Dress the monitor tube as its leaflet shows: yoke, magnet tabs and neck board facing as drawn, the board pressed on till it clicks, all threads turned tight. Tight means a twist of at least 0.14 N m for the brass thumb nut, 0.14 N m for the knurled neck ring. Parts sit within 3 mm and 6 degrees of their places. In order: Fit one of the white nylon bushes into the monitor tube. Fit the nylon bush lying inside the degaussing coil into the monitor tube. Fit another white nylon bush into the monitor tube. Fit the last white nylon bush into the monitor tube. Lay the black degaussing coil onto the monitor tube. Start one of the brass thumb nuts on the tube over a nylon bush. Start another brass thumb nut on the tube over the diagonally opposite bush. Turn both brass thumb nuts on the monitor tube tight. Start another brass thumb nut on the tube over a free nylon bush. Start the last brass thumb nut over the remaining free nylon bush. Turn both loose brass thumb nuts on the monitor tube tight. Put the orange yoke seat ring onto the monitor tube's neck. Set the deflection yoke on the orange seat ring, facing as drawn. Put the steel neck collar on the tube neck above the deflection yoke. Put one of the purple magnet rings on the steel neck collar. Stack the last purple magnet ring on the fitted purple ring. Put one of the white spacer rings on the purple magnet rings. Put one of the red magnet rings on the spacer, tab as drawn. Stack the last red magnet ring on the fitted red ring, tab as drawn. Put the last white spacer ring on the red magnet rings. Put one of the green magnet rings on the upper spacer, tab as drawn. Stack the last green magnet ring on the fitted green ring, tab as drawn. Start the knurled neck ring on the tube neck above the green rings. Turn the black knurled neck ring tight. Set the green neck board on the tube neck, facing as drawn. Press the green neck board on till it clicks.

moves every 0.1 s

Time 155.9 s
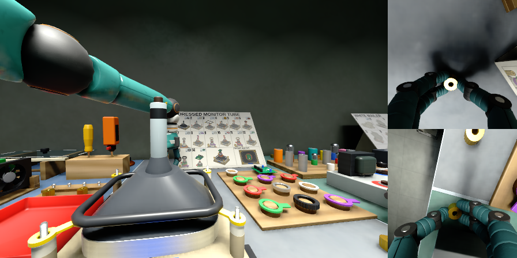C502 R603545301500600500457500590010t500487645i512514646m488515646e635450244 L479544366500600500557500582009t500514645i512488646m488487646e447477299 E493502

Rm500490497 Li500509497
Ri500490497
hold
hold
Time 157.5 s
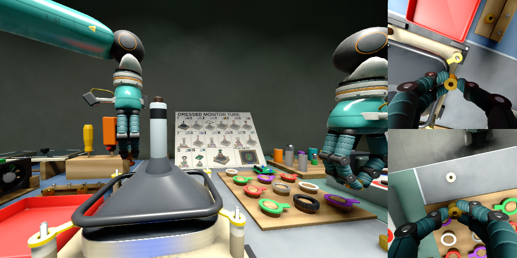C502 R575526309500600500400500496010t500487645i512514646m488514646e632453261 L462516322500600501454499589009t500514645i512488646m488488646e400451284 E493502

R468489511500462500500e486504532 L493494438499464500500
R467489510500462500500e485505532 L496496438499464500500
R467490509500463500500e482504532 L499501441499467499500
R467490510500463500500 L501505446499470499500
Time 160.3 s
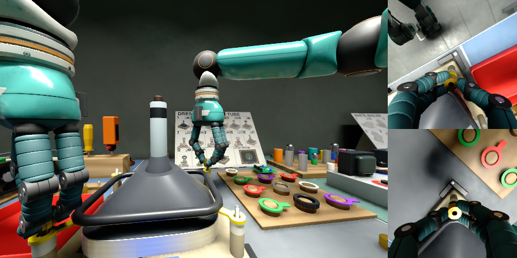C502 R509524332500600500577500436010t500487645i512514646m488514646e580465310 L459524282500600500410500543009t500514645i512488646m488488646e387447273 E493502

R500504500
hold
Lt500488495m500508497
hold
R500500500500504500500t500512495i500489496m500489495 L500502500500504500500t500486494i500510496m500510496
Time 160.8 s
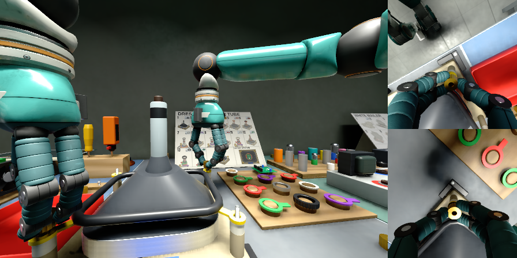C502 R509525332501600500577500436010t500487645i512514646m488514646e580466310 L459524282500600500410500543009t500514645i512488646m488488646e387448273 E493502

R501500501500524500500t500514494i500488495m500488495 L501501500500524500500t500485493i500511496m500511496e502499501
R501501501500545500500 L501501501500546500500t500484493
R501501501500556500500t500515493m500488495e502496499 L501501501499557501500m500511496
R502501501500558500500 L501500500500559501500
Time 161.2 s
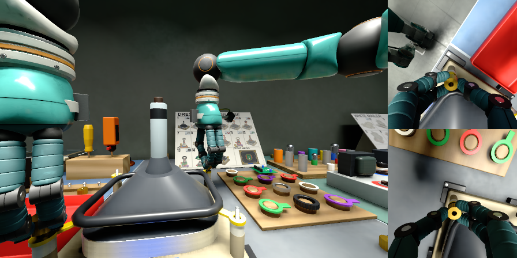C502 R509525332501600500531500405009t500487645i512513646m488513646e580465310 L459524282500600500447500585009t500514645i512488646m488488646e387449273 E493502

R502501501500558500500 L501500500500559500500e501503501
R502501500500558500500 L501501500500558500500
R502501500500558500500e502496499 L501501500500558501500
R501501500500558500500 L501501500500558501500
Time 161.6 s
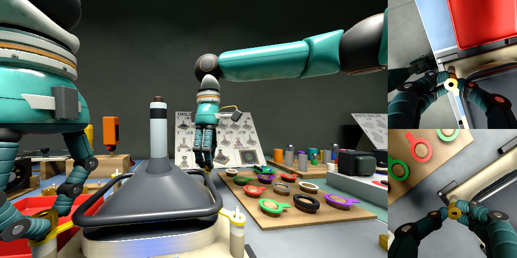C502 R510525332500600499447500415009t500487645i512513646m488513646e581464310 L460524283500600500532500595009t500514645i512488646m488488646e387451274 E493502

R501501499500558500500 L501501500500558500500e501503501
R501501499500559500500 L501501499500559500500
R501501499500559499500e501495499 L501501499500559500500
R501501499500558499500 L500501499500558501500
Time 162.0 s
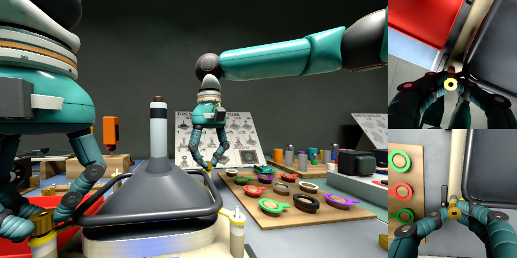C502 R510525332500600500401500486009t500487645i512513646m488513646e581462310 L460524282500600500593500536009t500514645i512488646m488488646e387452274 E493502

R500501499500558500500 L500501499500558501500i500512495e500501501
R500501499500558500500 L500501499500558500500
R500501499500558500500e498496500 L500501499499558500500
R499501499500558500500 L500501499500559500500
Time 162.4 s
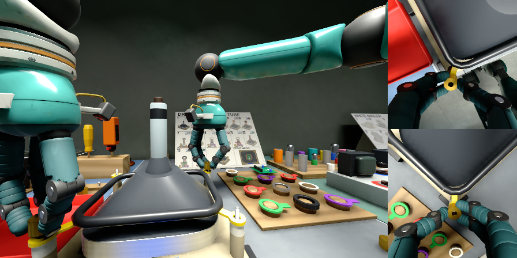C502 R510526331500600499426501567009t500487645i512513646m488513646e581461310 L460524282500600500588500452009t500514645i512488646m488488646e387454275 E493502

R499501500500559500500 L500501500500559500500
R499501500500559500500e498495500 L499501500500558500500e499502499
R499501500500558500500 L499501500500558501500
R499501500500558500500 L499501500500558501500
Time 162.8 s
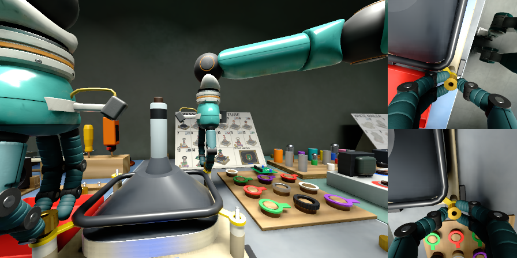C502 R510526331500600500504500600009t500487645i512513646m488513646e580459309 L460524282500600500520500402009t500514645i512488646m488488646e386455275 E493502

R499501501500558500500e497494500 L499501500500558500500
R499501501500558500500 L500501501500559500500e500503500
R499501501500558500500 L500500501500559500500
R499501501500555500500t500511496i500491497m500491497 L500501501499555501500t500488495i500509497m500509497
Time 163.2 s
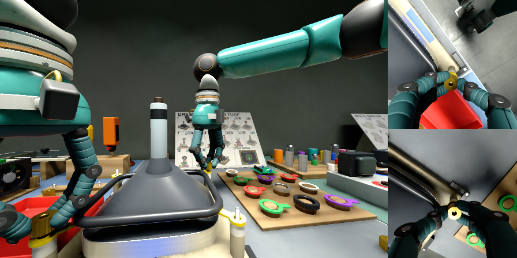C502 R509526331500600500579500562009t500487645i512513646m488513646e579457309 L459525282500600500437501422009t500514645i512488646m488488646e385457274 E493502

R500501501500538500500t500504499i500497499m500497499 L500501501500538500500t500496498i500503499m500503499
R500501501500519500500t500499500i500501500m500501500 L501501500500519500500t500501500i500499500m500499500
R500501500500507500500t500498500i500502500m500502500 L500501500500507500500t500502500i500498500m500498500
Rt500497500i500503500m500503500 Lt500502500i500497500m500496500
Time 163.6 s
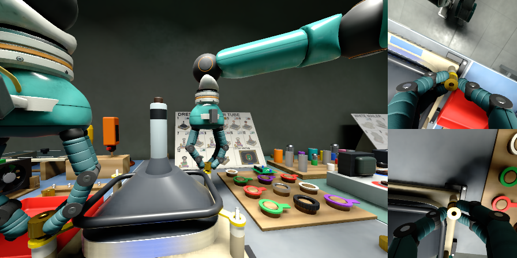C502 R509526331500600500596500528013t500485645i512514646m488515646e579457309 L459525282500600500413500451012t500516645i512487646m488487646e385459275 E493502

R500501500i500503500 Lt500502500i500497500
R500500500500500500500m500502500 Lt500502500i500497500m500497500
R500500500500496500500t500498500 L501499500500496500500t500501500m500498500e502494500
R500498500500476500500 L501498500500476500500t500501500i500498500
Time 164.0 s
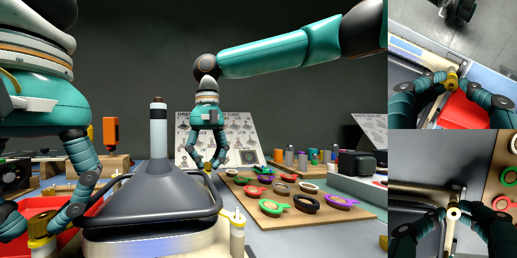C502 R509526331500600500595500531018t500482646i512517646m488517646e579457309 L459525282500600500414500449018t500518645i512483646m488483646e385458275 E493502

R501496500500454500500i500501501m500501501e501500500 L500496500500454500500t500501500m500499500
R501496500500444500500t500499500e500501500 L500497500500444500500
R501498500500442500500e501501500 L501498500500442500500m500499500
R501500500499442500500 L501499500500442499500
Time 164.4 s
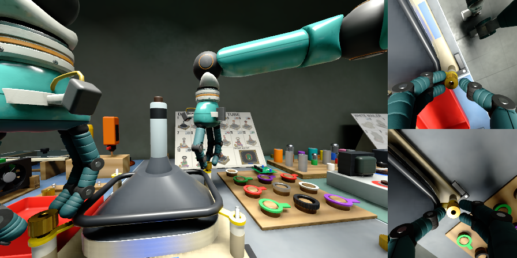C502 R509525331500600500547500588020t500481646i512518647m488518647e580457309 L460523282500600500473500404020t500519645i512482646m488482646e386455275 E493502

R501500500500442500500 L501500500500442499500
R500500500500442500500 L501501500500442500500e503495501
R501500500500442500500 L501500500500442500500
R501500500500442500500e501502500 L500499500500442500500
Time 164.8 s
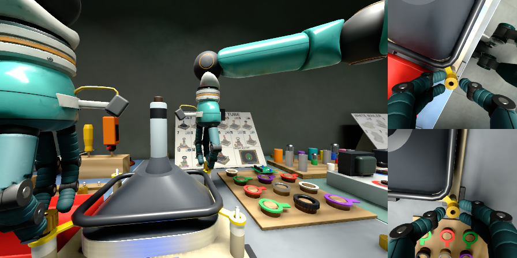C502 R510524331500600500463500593020t500481646i512518647m488518647e580460309 L460523282500600500557500418020t500519645i512482646m488482646e386454274 E493502

R501500500500442500500 L500500500500442500500
R500500501500442500500 L500500501500442500500e500494499
R500501501499442500500 L501500501500442500500
R500500501500442500500e498503501 L500500501501442500500
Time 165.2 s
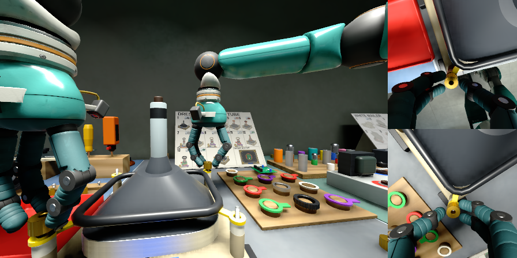C502 R510524332500600499405500532020t500481646i512518647m488518647e581462310 L460523282500600500600500490020t500519645i512482646m488482646e387452274 E493502

R500500501500442500500 L500500501501443500500
R500500501500442500500 L500500501500442499500e500495498
R500500501500442500500e501502500 L500500501500442499500
R500500500500441500500 L499500501500442500500
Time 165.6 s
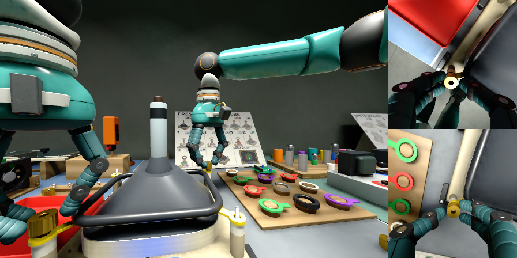C502 R510524332500600500415500448020t500481646i512518647m488518647e581463310 L460523282500600500572500570020t500519645i512482646m488482646e387450274 E493502

R499500500500441500500 L499500500500442500500
R499500500500442500500e499502501 L499501500500442500500e500495499
R499500501500442500500 L499500500500442500500
R499500500500442500500 L499499500500442500500
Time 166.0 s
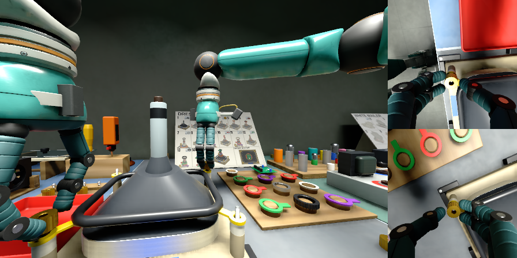C502 R509524332500600500486500401020t500481646i512518647m488518647e580464310 L460523282500600500493500600020t500519645i512482646m488482646e387448273 E493502

R499501500500442500500e499502500 L499500500500442499500e500495497
R499501500500442500500 L499502500500442499500
R499502499500445500500t500505500i500495500m500495500 L500502500500446500500t500497500i500503500m500504500
R500502499500462500500i500494500m500494500 L500502500500463500500t500496500i500504500
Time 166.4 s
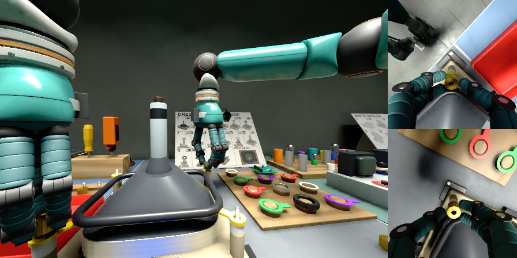C502 R509525332500600500565499424019t500482646i512517647m488517647e580466310 L459524282500600500421500561019t500519645i512483646m488482646e387447273 E493502

R500501500500481500500t500505500i500494500m500494500 L500500500500481500500t500496500i500504500m500504500
R500500500500493500500t500501499i500498499m500499499 L500500499500493500500t500501500i500504500m500505500
Rt500507497i500495498m500495498 Li500499500
Rt500513494i500490495m500490495 Lt500497499i500501499m500501499
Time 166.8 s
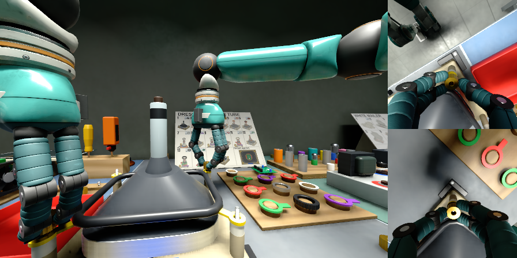C502 R509525332500600500577499437011t500485645i512513647m488513647e580467310 L459524282500600500411500546015t500518645i512485647m488487647e387447273 E493502

Rt500517492i500487494m500487494 Lt500490497i500506498m500505498
R500500500500504500500i500488495m500488495 L500500500500504500500t500491497
R501499500500525500500e500495500 L500500500500524500500t500492497i500506498m500506498e501498500
R501499501500546500500 L500500500500546500500t500491496i500507497m500507497
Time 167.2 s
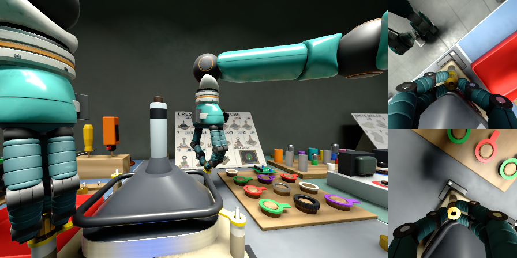C502 R509525332500600499559499419009t500486645i512512646m488513646e580466310 L459524282500600500425500567011t500515645i512487646m488487646e388447273 E493502

R501499500500556500500 L501500500500556500500t500489496i500508497m500508497
R501499500500558500500m500488495e501496500 L501500500500557501500e501504503
R501500500500558500500 L501500500500558501500t500488496i500508497m500508497
R501499500500558500500 L501500500500558500500t500488495i500509497m500509497e501503501
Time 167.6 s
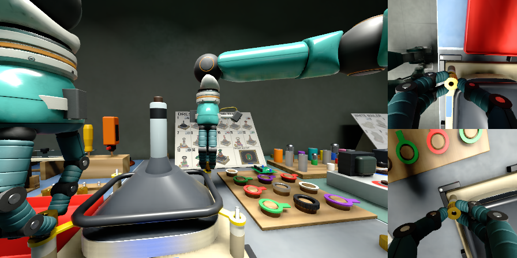C502 R510525332500600499477499403009t500486645i512512646m488513646e580465310 L460524282500600500502500600010t500515645i512487646m488488646e387449274 E493502

R501499500500559500500 L501500500500558500500t500487494i500510496m500509496
R500499499500559499500e501495499 L501500499500558500500t500486494i500511496m500510496
R500499499500558499500 L501500499500558500500
R500500499500558500500 L500500499500558500500t500485493i500512495m500511495
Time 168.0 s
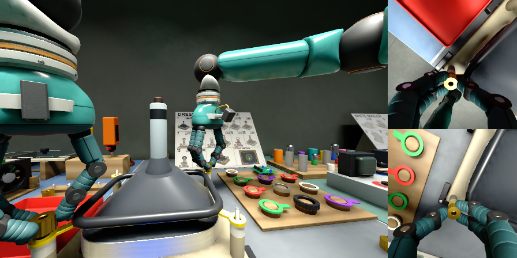C502 R510526332501600499411500455009t500486645i512512646m488512646e580464310 L460524282500600500578500563010t500514645i512487646m488488646e387451274 E493502

R500499499501558500500e501496499 L500500499500558501500e500502501
R500499499500558500500 L500500499500558501500m500511496
R499499500500558500500 L500500499500558500500i500512495
R499499500500559500500e499494500 L500500499500558500500e498503500
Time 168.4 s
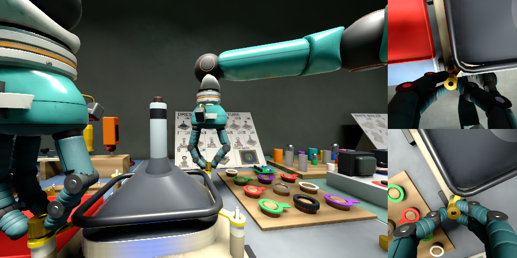C502 R510526331500600499408501540009t500486645i512512646m488512646e581463310 L460524282500600500598500481009t500514645i512487646m488488646e387453275 E493502

R499499500500559500500 L500500499500558500500
R499500500500558500500 L500500500500558500500
R499499500500558500500e499495500 L499500500500558500500e498502499
R499499500501558500500 L499500500500558500500
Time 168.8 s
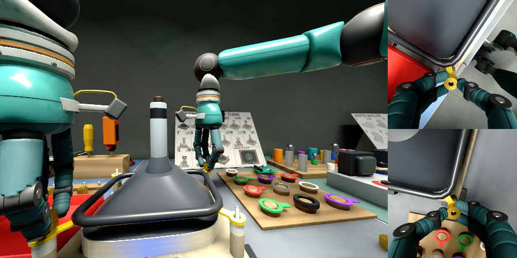C502 R510525331500600499472501596009t500486645i512512646m488512646e580461310 L460524282500600500549500413009t500514645i512487646m488488646e386454274 E493502

R499500500501559500500 L500500500500558500500
R499499501500559500500e498494500 L500500500500559500500e499503500
R499499501500558500500 L500500500500559501500
R499499501500558500500 L500500501500558501500
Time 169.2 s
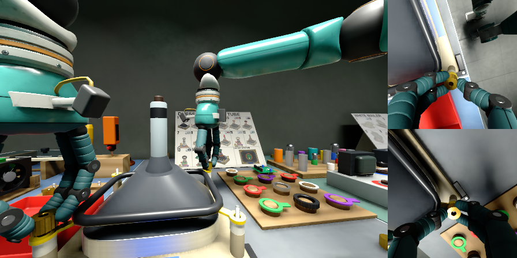C502 R509525331500600500556500583009t500486645i512512646m488512646e580458309 L459524282500600500464500407009t500514645i512487646m488488646e386455274 E493502

R499500501500558500500e498495500 L500500501500558500500e500503500
R499499501500555500500t500512495i500492497m500491497 L500500501499555500500t500489496i500509497m500508497
R500499501500538500500t500504499i500497499m500497499 L500500500500538500500t500496499i500503499m500503499
R500500501500519500500t500499500i500501500m500501500 L501500500500519500500t500501500i500499500m500499500
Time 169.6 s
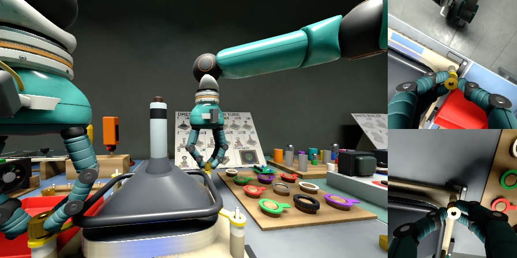C502 R509526332500600499595500531011t500485645i512513646m488513646e579457309 L459524282500600501414500448011t500515645i512487646m488488646e385457274 E493502

R500500500500507500500t500498500i500502500m500502500 L501500500500507500500t500502499i500498500m500498500
R500500500500502500500t500497500i500503500m500503500 Lt500502499i500497500m500497500
Lm500497500
hold
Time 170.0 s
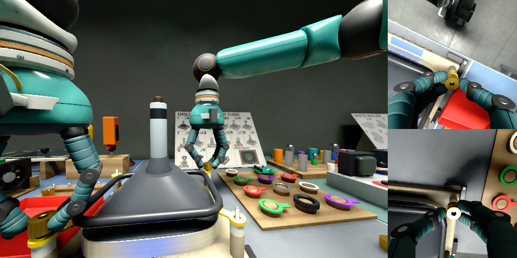C502 R509525332500600500596500527017t500482645i512516646m488516646e579457309 L459524282500600500413500451017t500518645i512484646m488485646e385457275 E493502

R500500500500496500500i500502500 L499500499500496500500
R501498500500476500500i500502500m500501500 L499498499500476500500e499495498
R501497499500454500500t500499500m500502500e500500500 L500497499500454500500
R501498499500444500500 L501497499500444500500
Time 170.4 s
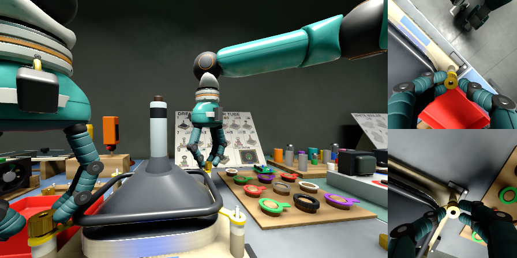C502 R509524331500600500574500567019t500482645i512517646m488518646e580458309 L459523282500600500443500418017t500518644i512484646m488484646e386456274 E493502

R501498499500442500500t500499500i500501500 L501499500500442499500i500499500m500498500
R501501499500442500500e502504500 L500501500500442499500e501497499
R501500500500442500500t500499500 L500500500500442500500t500501501
R501500500500441500500 L501499500500442500500i500499500e501494500
